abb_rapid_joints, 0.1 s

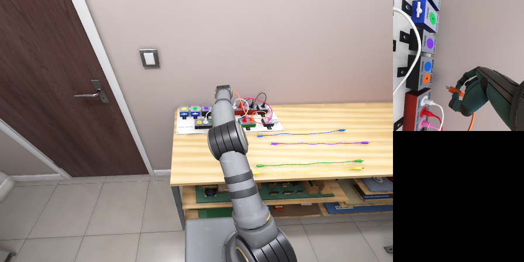R joints -23 51 -37 64 19 14 -45, 736 -37 144, 38 -62 -69, 88 46 8, 2, tips 15 27 90, 17 45 92, 5 38 53. Torso joints 548. Base. Camera 20 156 645, 68 -3 -73, -4 -100 0
MoveAbsJ [-22.8,51.3,-36.9,64.2,18.8,13.7,-44.8], vmax, fine, tool0;
g_MoveTo 2.0;
Set_thumb [14.8,27.0,90.3];
Set_index [17.3,45.4,91.9];
Set_middle [5.2,37.9,52.5];
Set_torso [547.6];
Set_base [0.0,0.0,0.0];

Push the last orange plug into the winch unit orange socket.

MoveAbsJ [-30.4,64.5,-50.6,62.5,17.6,2.9,-37.5], vmax, fine, tool0;
g_MoveTo 0.0;
Set_thumb [16.0,35.8,86.2];
Set_index [17.4,37.4,86.9];
Set_middle [5.1,38.0,53.2];
Set_base [0.0,-0.1,0.0];
